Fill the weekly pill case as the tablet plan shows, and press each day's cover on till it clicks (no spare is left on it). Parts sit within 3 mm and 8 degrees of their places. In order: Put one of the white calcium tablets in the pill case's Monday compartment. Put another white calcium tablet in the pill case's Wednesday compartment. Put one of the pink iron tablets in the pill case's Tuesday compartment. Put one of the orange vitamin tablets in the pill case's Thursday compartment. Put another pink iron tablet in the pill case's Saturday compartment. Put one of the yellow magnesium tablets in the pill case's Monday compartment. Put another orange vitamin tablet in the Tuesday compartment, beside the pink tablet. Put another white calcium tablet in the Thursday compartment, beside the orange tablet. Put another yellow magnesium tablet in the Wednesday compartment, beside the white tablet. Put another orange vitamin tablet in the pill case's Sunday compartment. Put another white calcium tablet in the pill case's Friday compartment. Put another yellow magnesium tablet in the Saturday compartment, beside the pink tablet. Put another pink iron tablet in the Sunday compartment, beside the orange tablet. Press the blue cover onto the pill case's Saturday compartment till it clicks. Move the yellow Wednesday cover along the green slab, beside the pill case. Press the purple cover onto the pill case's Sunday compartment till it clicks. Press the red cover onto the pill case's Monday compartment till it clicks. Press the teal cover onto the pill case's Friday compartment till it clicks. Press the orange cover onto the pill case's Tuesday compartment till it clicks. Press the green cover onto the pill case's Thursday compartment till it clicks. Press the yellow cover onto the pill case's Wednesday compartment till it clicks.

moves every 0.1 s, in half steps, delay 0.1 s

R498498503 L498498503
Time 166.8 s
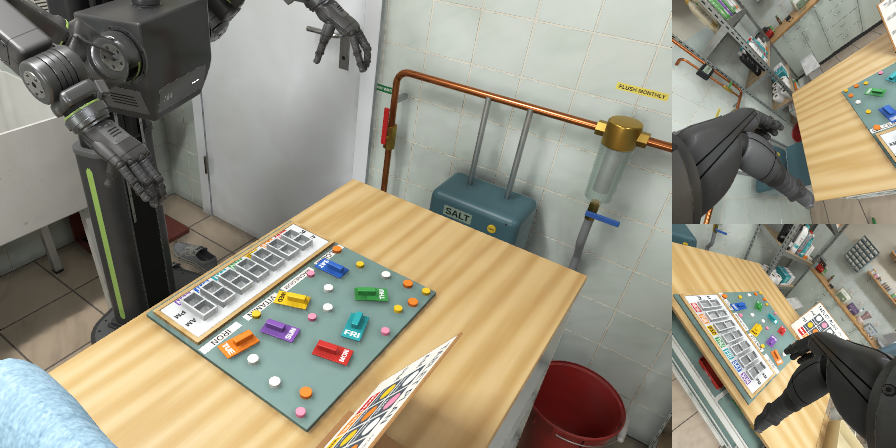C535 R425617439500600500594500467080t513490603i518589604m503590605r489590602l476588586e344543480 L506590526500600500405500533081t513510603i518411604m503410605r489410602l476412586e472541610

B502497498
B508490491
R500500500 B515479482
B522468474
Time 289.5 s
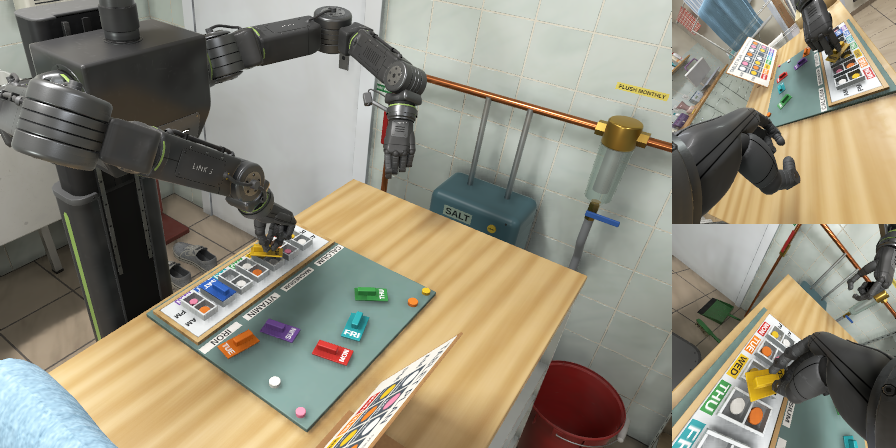C535 R476660462494600493563509577000t511531603i525544605m504541602r491536547l482535543e422575401 L536642507500600500511500599009t515476591i515445592m505464562r492466555l482467550e501591591

Rt508514495i491484492m500498500
hold
R497500501
Rt508515494i493485493m501500500
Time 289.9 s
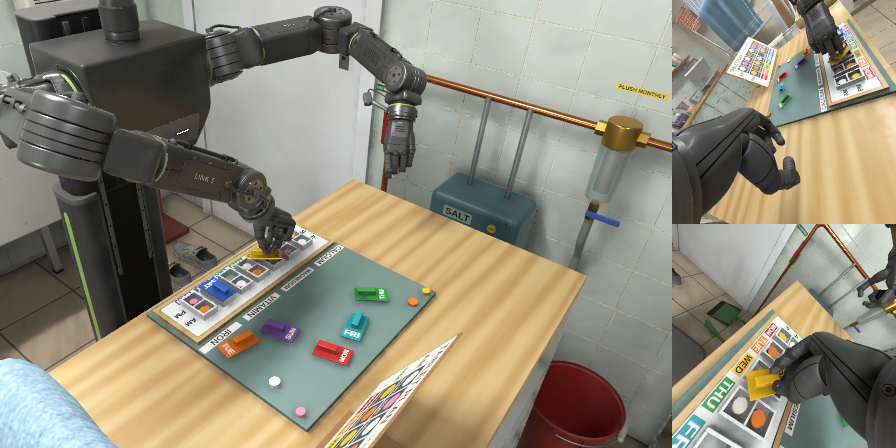C535 R476661462495600493560509580000t512530604i522545606m504539602r491536547l482535543e422576401 L536642507500600500511500599009t515476591i515445592m505464562r492466555l482467550e501591591

hold
Rt508516494i493484492
hold
hold
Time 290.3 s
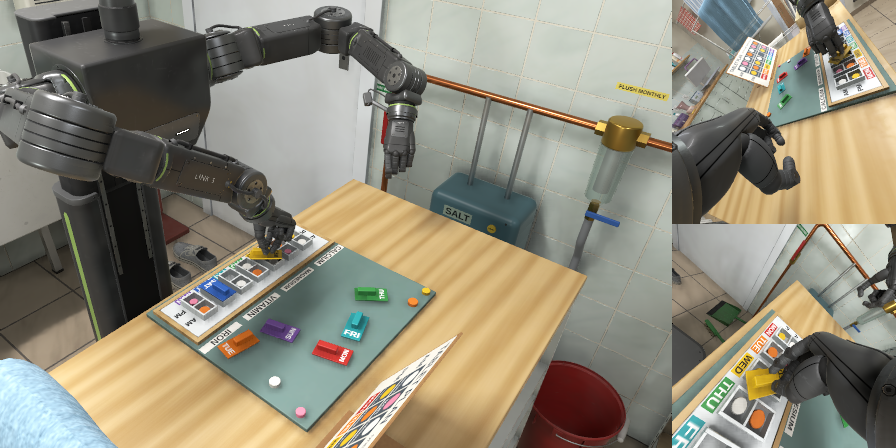C535 R476661462495600493560509580000t513530604i522546606m505540602r491536547l482535543e423576401 L536642507500600500511500599009t515476591i515445592m505464562r492466555l482467550e501591591

R498474499t504508497i499490496
R496444499t498501499i505497499
R495410491t497500500i505499500m500502501
R487394480500502500500t498500500i502500500m500503501e447460481
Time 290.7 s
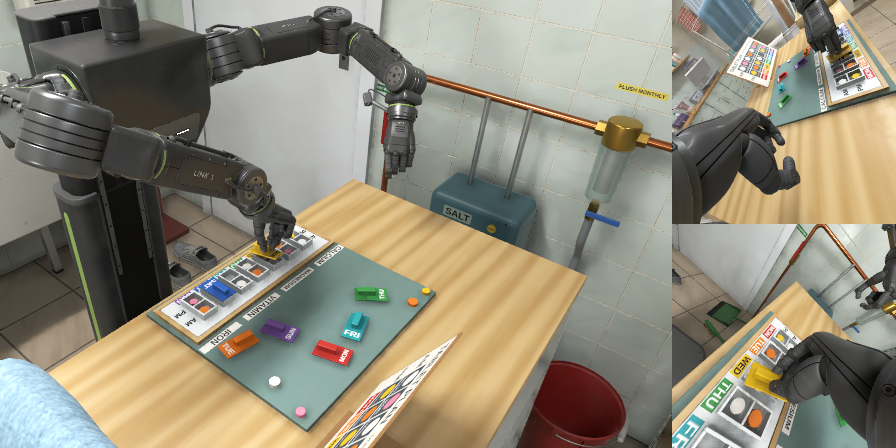C535 R476656462495600493560509580003t513528604i522547606m505540602r491536547l482535543e420573400 L536642507500600500511500599009t515476591i515445592m505464562r492466555l482467550e501591591

R473410449501508498500t500499499i501502499m500503500e421470465
R457440414503514499500t500498499i500502499m500503500e397488451
R446470386503520499500t501492500i501512499m501512501r500499503l500498502e380510444
R442490374503522499500i499510500m500513502l500499502e373524446
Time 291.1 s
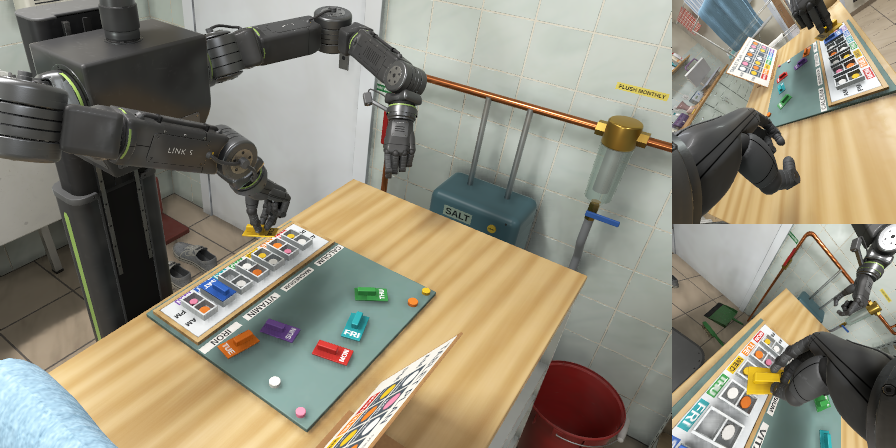C535 R472643453496600494564508577007t512526603i524549605m505543603r491536547l482535543e404569393 L536642507500600500511500599009t515476591i515445592m505464562r492466555l482467550e501591591

R439498371503522499500t500496501i497507500m500511502r500499506l501498504e368534452
R439500371503522499500t500500501i497501500r500499504l500500503e370536464
R439500371503522499500i497500500r500500503l500500502e373540474
R439502371503522499500t500501500m500501500r500500502l500500501e377542484
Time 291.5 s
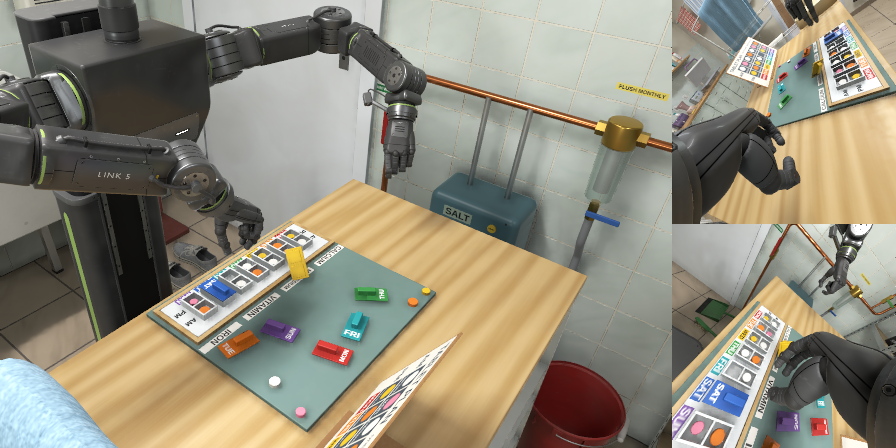C535 R463642433496600496573505568023t513521605i521558605m505556605r491534553l482533547e383575386 L536642507500600500511500599009t515476591i515445592m505464562r492466555l482467550e501591591

R439502371501522498500l500500501e383554491
R439502371501522498500r500500502e389560497
R438502368501522498500l501500501e397556505
R438502368501522498500l501500501e414540511
